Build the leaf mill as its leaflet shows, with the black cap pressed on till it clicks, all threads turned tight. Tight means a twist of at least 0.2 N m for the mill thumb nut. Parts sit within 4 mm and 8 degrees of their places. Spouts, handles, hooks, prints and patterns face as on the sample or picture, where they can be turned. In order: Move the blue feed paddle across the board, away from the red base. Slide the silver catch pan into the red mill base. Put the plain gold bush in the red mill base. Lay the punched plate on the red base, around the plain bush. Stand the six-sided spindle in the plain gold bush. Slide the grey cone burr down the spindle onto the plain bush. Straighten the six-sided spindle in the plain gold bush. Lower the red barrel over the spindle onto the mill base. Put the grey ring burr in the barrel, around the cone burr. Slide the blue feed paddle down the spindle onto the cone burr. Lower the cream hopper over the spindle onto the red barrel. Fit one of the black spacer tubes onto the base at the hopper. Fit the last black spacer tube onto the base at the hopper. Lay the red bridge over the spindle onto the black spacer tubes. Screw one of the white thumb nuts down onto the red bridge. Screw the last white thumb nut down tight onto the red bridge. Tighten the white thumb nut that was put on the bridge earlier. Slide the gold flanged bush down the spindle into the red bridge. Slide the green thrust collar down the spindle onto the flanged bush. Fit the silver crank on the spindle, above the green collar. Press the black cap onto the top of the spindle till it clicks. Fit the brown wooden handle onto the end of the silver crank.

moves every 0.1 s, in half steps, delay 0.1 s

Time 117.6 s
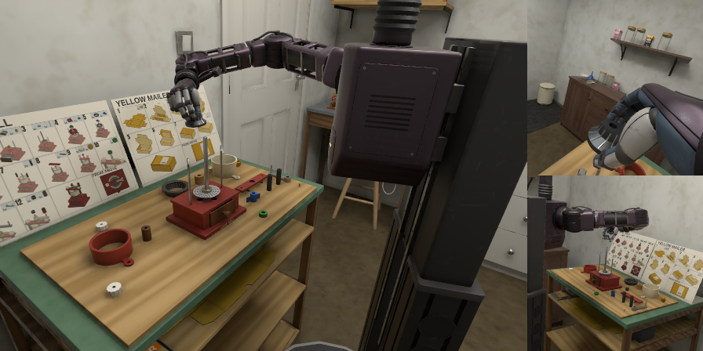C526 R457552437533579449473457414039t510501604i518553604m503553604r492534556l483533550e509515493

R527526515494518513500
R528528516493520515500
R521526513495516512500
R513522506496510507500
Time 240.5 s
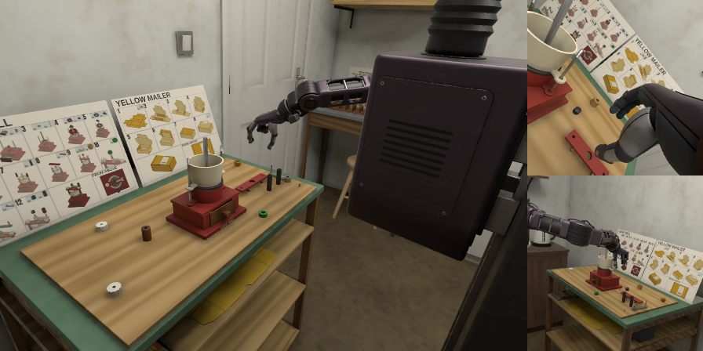C526 R500581476484598510407482533047t513510605i520569605m506569605r492533556l482533550e593529456

R559548585490492484500
R557550578490490484500
R552552574492490485500
R541548556494494489500
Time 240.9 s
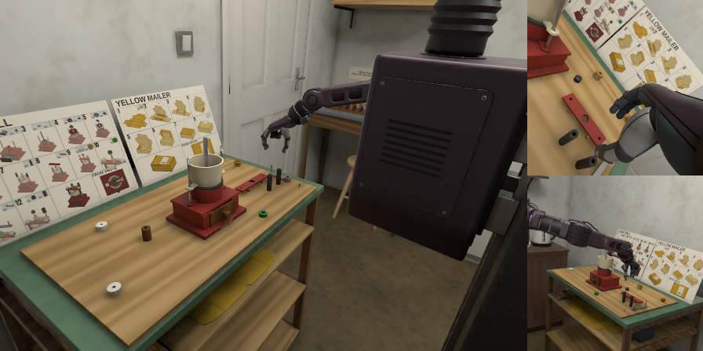C526 R513591493495600503404495528047t513510605i520569605m506569605r492533556l482533550e594530456

R525544532497496492500
R511532512
R502516501
hold
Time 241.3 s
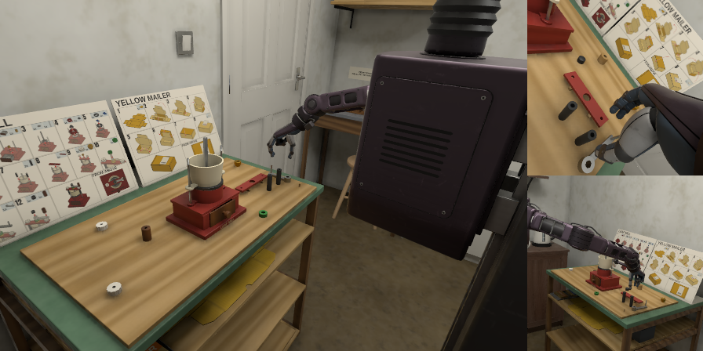C526 R517599500500600500403500526047t513510605i520569605m506569605r492533556l482533550e590534456

hold
hold
R497518497t500505500i500495500m500495500
R495536496e482512503
R494550495i500495500m500495500
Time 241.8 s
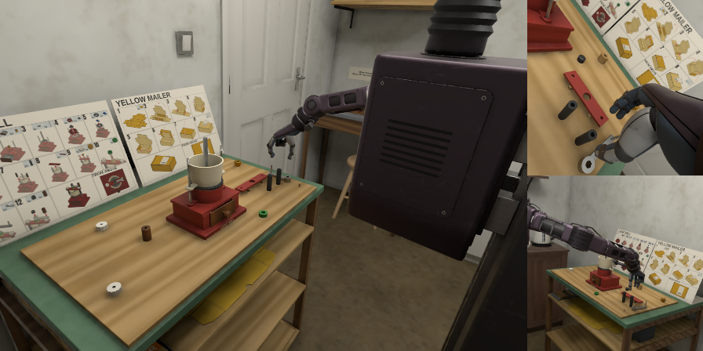C526 R517600500500600500403500526045t512511605i520568605m506568605r492533556l482533550e589535456

R495552496t500504500i500495500m500495500
R498548496t500504500i500495500m500495500
R500536497t500504500i500495500m500495500
R500518497t500504500i500495500m500495500
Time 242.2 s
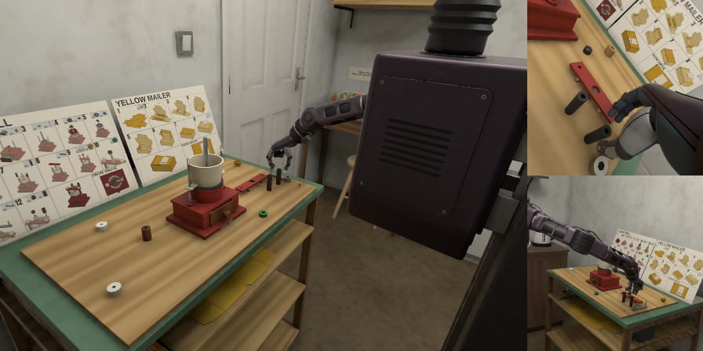C526 R516610499500600500403500526032t513516605i520561605m505561605r492533556l482533550e585539456

R500506497t500504500i500495500m500495500
Rt500505500i500495500m500495500
Rt500505500i500495500m500495500
Rt500505500i500495500m500495500
